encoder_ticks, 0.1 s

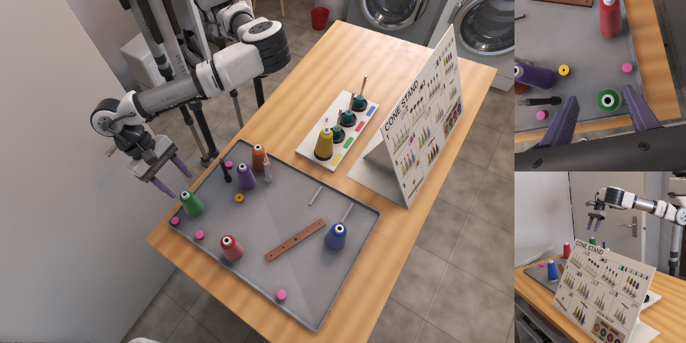R joints 9 109 93 105 95 102 -129, 576 -396 169, 47 16 -87, 31 -95 0, 56. Torso joints 687. Base. Camera 1020 -397 820, -45 23 -86, 60 79 -11
2147,3283,3107,3240,3134,3209,578,56,687,0,0,2048

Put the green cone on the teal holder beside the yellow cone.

2160,3265,3130,3239,3155,3194,564,56,687,0,0,2048
